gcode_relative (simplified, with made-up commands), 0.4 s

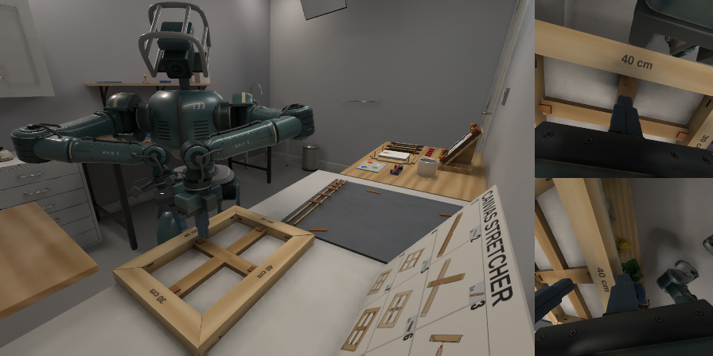R 386 31 40, 24 27 -93, -61 -71 -36, 0. L 457 104 59, 0 0 -100, -77 64 0, 0. Base. Camera 1030 228 422, -93 7 -35, 8 100 0

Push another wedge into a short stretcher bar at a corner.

T1 G91 G1 X-1.1 Y-1.2 Z23.0
T2 G91 G1 X36.9 Y-33.6 Z14.5 A0.0 B-0.1 C7.1 S30.0
